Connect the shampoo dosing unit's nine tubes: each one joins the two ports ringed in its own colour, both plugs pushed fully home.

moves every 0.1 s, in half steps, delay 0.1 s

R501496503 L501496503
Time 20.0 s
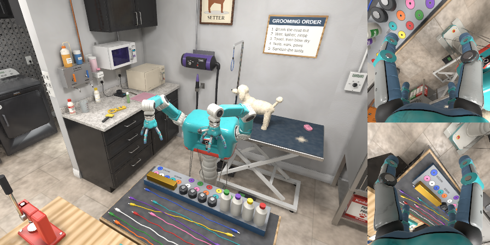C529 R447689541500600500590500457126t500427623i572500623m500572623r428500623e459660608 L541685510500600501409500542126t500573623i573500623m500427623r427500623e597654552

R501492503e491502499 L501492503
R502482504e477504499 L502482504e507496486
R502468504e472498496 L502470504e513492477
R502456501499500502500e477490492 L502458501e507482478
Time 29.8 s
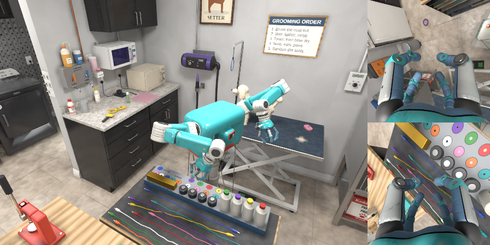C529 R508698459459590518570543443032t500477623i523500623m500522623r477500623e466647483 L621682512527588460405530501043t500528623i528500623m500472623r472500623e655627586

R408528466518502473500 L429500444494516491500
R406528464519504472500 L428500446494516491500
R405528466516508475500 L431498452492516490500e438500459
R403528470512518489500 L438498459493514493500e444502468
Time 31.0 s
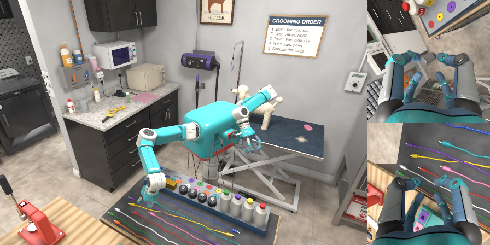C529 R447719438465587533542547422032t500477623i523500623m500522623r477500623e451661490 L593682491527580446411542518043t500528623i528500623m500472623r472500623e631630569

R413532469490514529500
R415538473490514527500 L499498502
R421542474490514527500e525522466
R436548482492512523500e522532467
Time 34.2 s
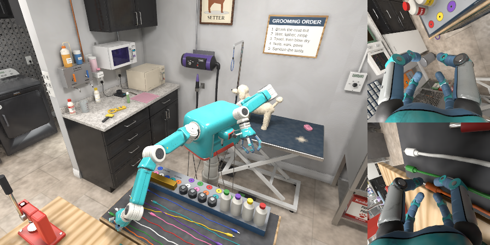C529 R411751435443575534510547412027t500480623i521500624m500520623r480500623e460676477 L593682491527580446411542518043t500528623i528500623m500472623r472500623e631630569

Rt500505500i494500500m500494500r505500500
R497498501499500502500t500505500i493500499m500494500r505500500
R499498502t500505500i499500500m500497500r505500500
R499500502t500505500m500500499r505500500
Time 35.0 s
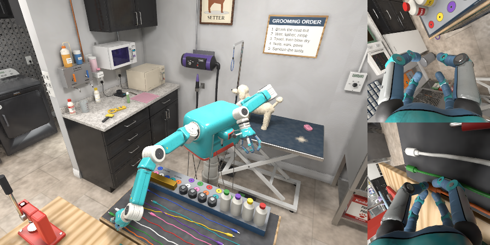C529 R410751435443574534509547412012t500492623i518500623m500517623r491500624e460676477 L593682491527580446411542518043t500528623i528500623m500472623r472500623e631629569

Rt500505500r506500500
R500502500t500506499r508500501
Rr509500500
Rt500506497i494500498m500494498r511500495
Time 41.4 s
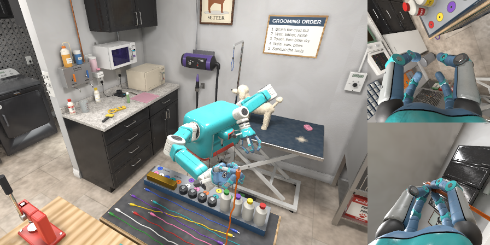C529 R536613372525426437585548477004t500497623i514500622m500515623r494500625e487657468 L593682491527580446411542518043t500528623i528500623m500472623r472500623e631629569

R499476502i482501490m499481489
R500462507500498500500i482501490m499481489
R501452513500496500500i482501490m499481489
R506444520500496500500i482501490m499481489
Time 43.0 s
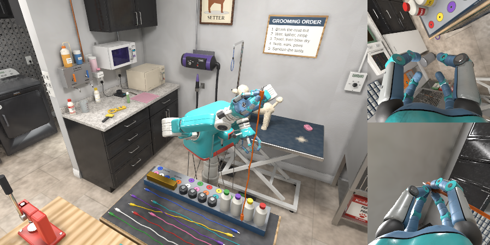C529 R562567419537426444588548495004t500497622i514500622m500515623r494500625e484635481 L593682491527580446411542518043t500528623i528500623m500472623r472500623e631629569

R564478621500492500500i482501490m499481489e511466524
R564484621499492502500i482501490m499481489e515464524
R562488620499492502500i482501490m499481489e523466523
R559492611500490500500i482501490m499481489e528468519
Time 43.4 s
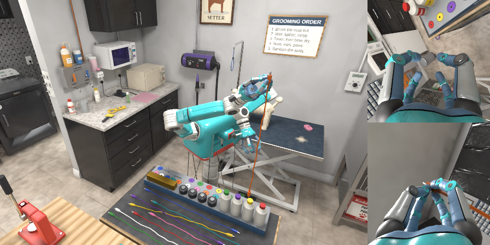C529 R577564445541426446588548500004t500497622i514500622m500515623r494500625e488628486 L593682491527580446411542518043t500528623i528500623m500472623r472500623e631630569

R554494603500490500500i482501490m499481489e533470519
R548494594498492499500i482501490m499481489e533472519
R542496582498492499500i482501490m499481489
R536496572500492500500i482501490m499481489
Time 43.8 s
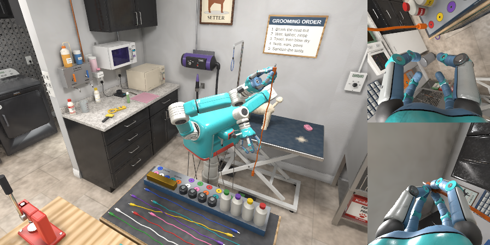C529 R588563466544426449588548506004t500497622i514500622m500515623r494500625e495622490 L593682491527580446411542518043t500528623i528500623m500472623r472500623e631630569

R533498562500492500500i482501490m499481489
R529498555500494500500i482501490m499481489
R524498547500494500500i482501490m499481489
R517496540i482501490m499481489
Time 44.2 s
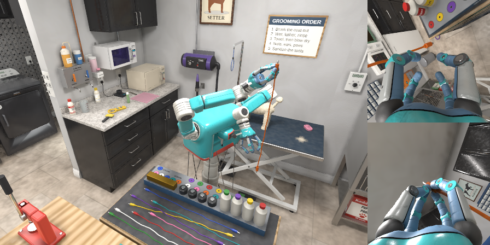C529 R595563478547426451587548511004t500498622i514500622m500515623r494500625e500619493 L593682491527580446411542518043t500528623i528500623m500472623r472500623e631630569

R512498529500496500500i482501490m499481489e510488514
R506498516i482501490m499481489e505492511
Ri482501490m499481489
R499496502i482501490m499481489
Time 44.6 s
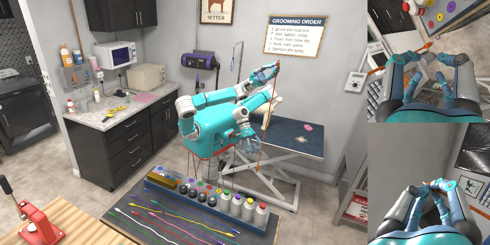C529 R597563482547426452587548512004t500498622i514500622m500515623r494500625e502617494 L593682491527580446411542518043t500528623i528500623m500472623r472500623e631630569

Ri482502490m499481489
Ri482502490m499481489
Ri482502490m498481489
Ri482502490m498481489
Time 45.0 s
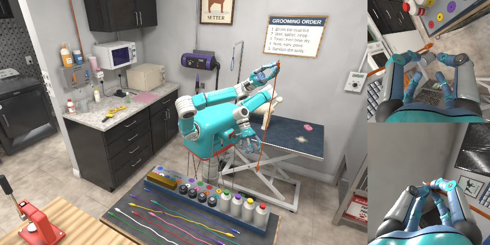C529 R597563482547426452587548512004t500498622i514500622m500515623r494500625e502617494 L593682491527580446411542518043t500528623i528500623m500472623r472500623e631630569

Ri482502490m498481489
Ri482502490m498481489
Ri482502490m498481489
Ri482502490m498481489
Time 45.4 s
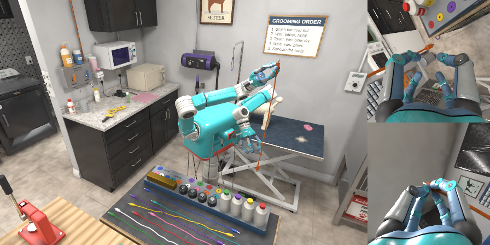C529 R597563482547426452587548512004t500498622i514500622m500515623r494500625e502617494 L593682491527580446411542518043t500528623i528500623m500472623r472500623e631630569

Ri482502490m498481489
Ri482502490m498481489
Ri482502490m498481489
Ri482502490m498481489
Ri482502490m498481489 Le508514491
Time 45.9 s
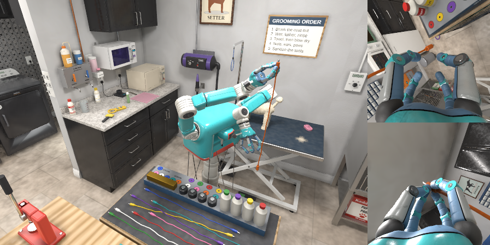C529 R597563482547426452587548512004t500498622i514500622m500515623r494500625e502617494 L593682491527580446411542518043t500528623i528500623m500472623r472500623e631630569

Ri482502490m498481489 Le515524484
Ri482502490m498481489 L501502498e517528482
Ri482502490m498481489 L503512495e513530480
Ri482502490m498481489 L502526489e508528481
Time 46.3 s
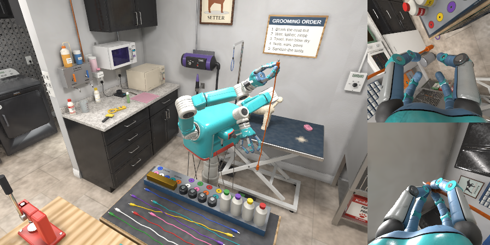C529 R597563482547426452587548512004t500498622i514500622m500515623r494500625e502617494 L593683491527580446411542518043t500528623i528500623m500472623r472500623e634635566

Ri482502490m498481489 L504538483
Ri482502490m498481489 L507546478
Ri482502490m498481489 L508546477
Ri482502490m498481489 L509542475
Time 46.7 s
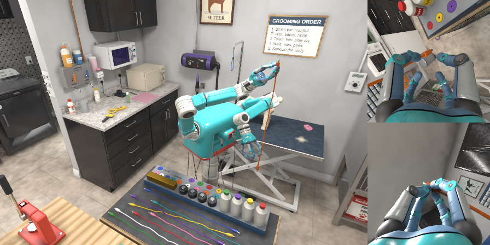C529 R597563482547426452587548512004t500498622i514500622m500515623r494500625e502617494 L595692487527580447411542518043t500528623i528500623m500472623r472500623e634641562

Ri482502490m498481489 L510534478
Ri482502490m498481489 L509524479
Ri482502490m498481489 L505514484
Ri482502490m498481489 L505506489
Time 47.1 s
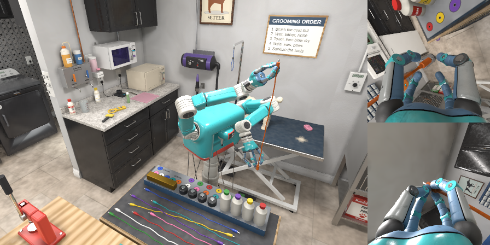C529 R597563482547426452587548512004t500498622i514500622m500515623r494500625e502617494 L597700482527580447411542518043t500528623i528500623m500472623r472500623e634646559

Ri483502490m498481489
Ri483502490m498481489 L500498500
Ri482502491m498481489
Ri482502491m498481489
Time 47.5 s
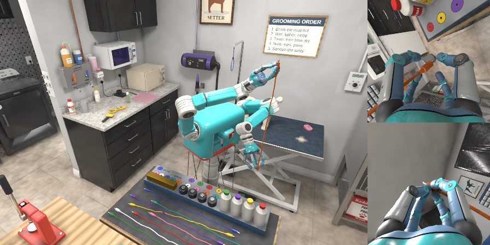C529 R597563482547426452587548512004t500498622i514500622m500515623r494500625e502617494 L597701480527580446411542518043t500528623i528500623m500472623r472500623e634646559

Ri482502490m498481489 L501498503t500495500i496500500m500504500r504500500
Ri482502490m498481489 L503500507
Ri482502490m498481489 L504502508t500495500i496500500m500504500r504500500
Ri482502490m498481489 Lt500495500i496500500m500504500r504500500
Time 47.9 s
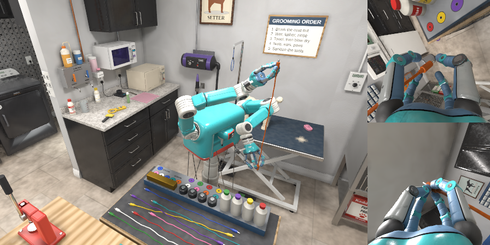C529 R597563482547426452587548512004t500498622i514500623m500515623r494500625e502617494 L598701481527580446411542518036t500524623i525500623m500475623r475500623e635646559

Ri482502490m498481489 Lt500495500i496500500m500504500r504500500
Ri482502490m498481489 Lt500495500i496500500m500504500r504500500
Ri482502490m498481489 Lt500495500i496500500m500504500r504500500
Ri482502490m498481489 Lt500495500i496500500m500504500r504500500
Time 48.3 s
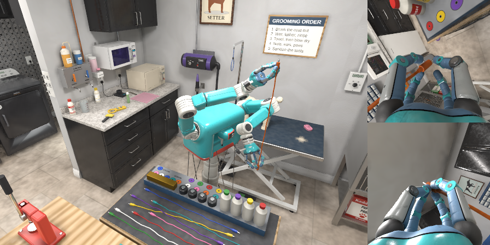C529 R597563482547426452587548512004t500498622i514500623m500515623r494500625e502617494 L598701481527580446411542518026t500519623i521500623m500479623r479500623e635646559

Ri482502490m498481489 Lt500495500i496500500m500504500r504500500
Ri482502490m498481489 Lt500495500i496500500m500504500r504500500
Ri482502490m498481489 Lt500495500i495500500m500505500r505500500
Ri482502490m498481489 Lt500495500i499500500m500501500r505500500
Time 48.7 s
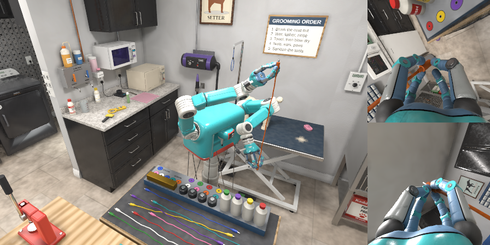C529 R597563482547426452587548512004t500498622i514500623m500515623r494500625e502617494 L598701481527580446411542518017t500513623i517500623m500483623r483500623e635646559

Ri482502490m498481489 Lt500495500i501500500m500499500r505500500
Ri482502490m498481489 Lt500495500r505500500
Ri482502490m498481489 Lt500495500r505500500
Ri482502490m498481489 Lt500495500r505500500
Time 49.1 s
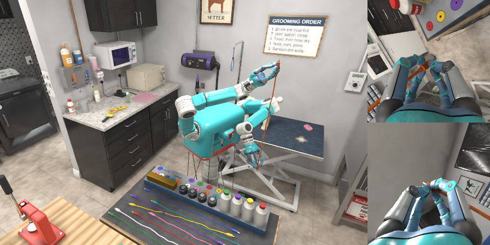C529 R597563482547426452587548512004t500498622i514500623m500515623r494500625e502617494 L598701481527580446411542518012t500507624i518500623m500482624r488500623e635646559

Ri482502490m498481489 Lt500498500r505500500
Ri482502490m498481489 Lt500500499r506500499
Ri482503490m498481489 Lr507500499
Ri482503490m498481489 Lt500489494i487500494m500514494r514500492
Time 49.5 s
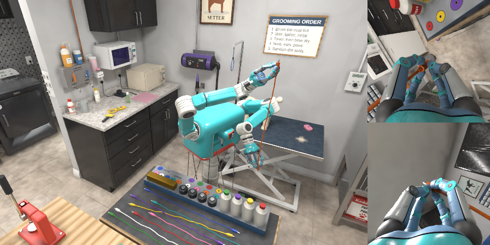C529 R597563482547426452587548512004t500498622i514500623m500515623r494500625e502617494 L598701481527580446411542518012t500506624i518500623m500481624r491500624e635646559

Ri482503490m497481489 Lt500480487i475500485m500525485r524500481
Ri482503490m497481489 Lt500476484i470500480m500530480r530500474
Ri482503490m497481489 Lt500475480i470500477m500533475r532500470
Ri482503490m497481489 Lt500474479i470500477m500535473r533500469
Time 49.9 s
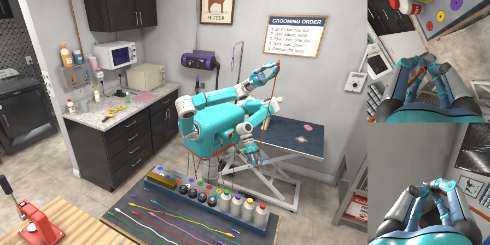C529 R597563482547426452587548512004t500498622i514500623m500515623r494500625e502617494 L598701481527580446411542518006t500503623i513500621m500484622r494500623e635646559

Ri482503490m497481489 Li470500477m500535472r534500468
R497498501i482503490m497481489 Lt500474478i469500476m500536471r534500467
Ri482503490m497481489 Li469500475m500537469r535500465 B499501496
Ri482503490m497481489 Lt500473477 B497501487
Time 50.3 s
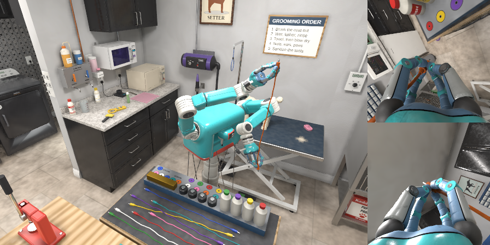C529 R597563482547426452587548512004t500498622i514500623m500515623r494500625e501617495 L598701481527580446411542518005t500503622i512500621m500484622r494500623e635646559

Ri482503489m497481489 Lt500473476i468499473m499538467r536500463 B495501475
R493494507i482503489m497481489 L492496504t500472475i467499472r536500462 B492500465
R494496506i482503489m497481489 Li467499471m499539465r537500461 B490499456
Ri482503490m497481489 Lt500471474i466499471m499540464r537500460 B489497448
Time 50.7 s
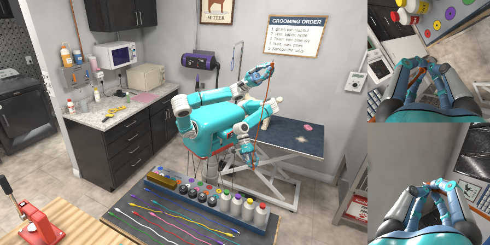C529 R586563482543426448588548505004t500498622i514500623m500515623r494500625e491617504 L587701481522580444413542526005t500502622i512500621m500484622r494500622e630646555

Ri482503490m497481489 Lt500471473i466499470m499540463r538500459 B487496439
R499498497500502500500i482503490m497481489 L501498498i465499469m499541462r538500458 B486495429
Ri482503490m497481489 L496496502t500470472i465499468m499541461r538500457 B485493423
Ri482503490m497481489 Lt500470471i464499467m499542459r539500455 B485491417
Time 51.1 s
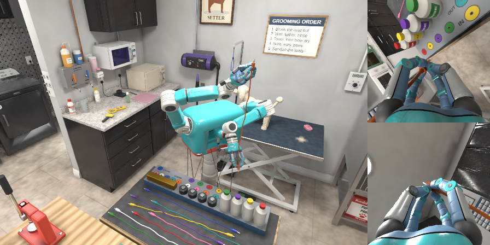C529 R565563484533426441587548489004t500498622i514500623m500515623r494500625e475617522 L566701483513580441419542540005t500502622i512500621m500484622r494500622e621646548

Ri482503490m497481489 Li464499466m499542458r539500454 B484490408
R498498499i482503490m497481489 Lt500469470i463499465m499542457r539500453 B484489402
Ri482503490m497481489 L499498502i463498465m499542457 B484487400
Ri482503490m497481489 Li463498465m499542458 B485485401
